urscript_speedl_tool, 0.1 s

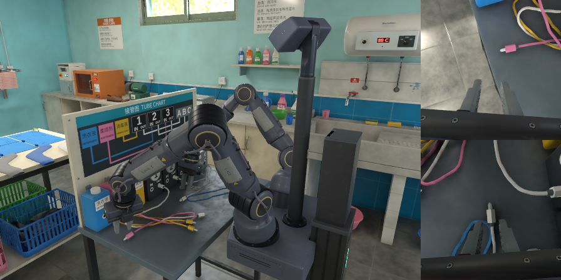R -121 631 1243, -21 94 -28, -80 0 60, 26. L -296 575 847, -20 94 29, 83 0 56, 30. Base. Camera 691, 0 31 95, 100 1 0

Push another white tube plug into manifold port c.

speedl(in_tool([-0.001, 0.000, 0.129, -0.01, -0.04, -0.05]), a=5) # right
rq_move(198) # right
speedl(in_tool([0.000, 0.000, 0.000, 0.00, 0.00, 0.00]), a=5) # left
rq_move(185) # left
set_base([0.000, 0.000, 0.00])
